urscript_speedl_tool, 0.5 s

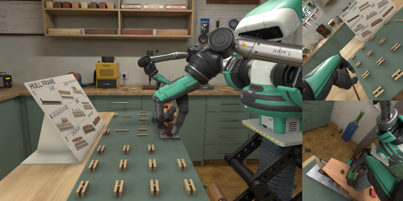R 70 201 1132, 2 100 4, 100 -2 4, 20, tips 15 28 124, 23 63 125, 6 63 125, -10 43 56, -22 42 51. L 43 162 468, 0 100 0, 99 0 -13, 4, tips 16 -33 124, 16 -60 125, 7 -44 74, -10 -40 66, -21 -39 59. Base. Camera 335, 0 19 98, 100 -1 0

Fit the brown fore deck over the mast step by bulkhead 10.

speedl(in_tool([-0.001, -0.001, 0.031, 0.00, 0.00, 0.00]), a=5) # right
rq_move(241) # right
set_thumb([0.000, 0.000, 0.000]) # right
set_index([0.000, 0.000, 0.000]) # right
set_middle([0.000, 0.000, 0.000]) # right
set_ring([0.000, 0.000, 0.000]) # right
set_little([0.000, 0.000, 0.000]) # right
speedl(in_tool([0.000, 0.000, 0.000, 0.00, 0.00, 0.00]), a=5) # left
rq_move(245) # left
set_thumb([0.000, 0.000, 0.000]) # left
set_index([0.000, 0.000, 0.000]) # left
set_middle([0.000, 0.000, 0.000]) # left
set_ring([0.000, 0.000, 0.000]) # left
set_little([0.000, 0.000, 0.000]) # left
set_base([0.000, 0.000, 0.000])
